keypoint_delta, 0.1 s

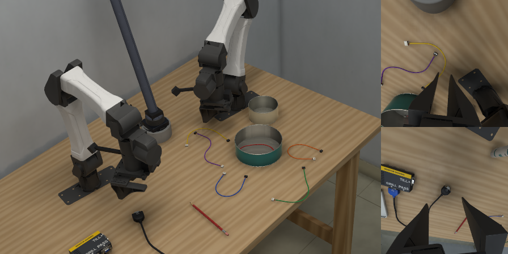R -300 1211 1309, 2 100 0, 33 0 95, 75. L -71 1285 1702, 2 100 0, 27 0 96, 25. Camera 1336, -6 61 79, 100 10 0

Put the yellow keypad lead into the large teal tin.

R500500500500500500500500500 L500511501502499500500499500
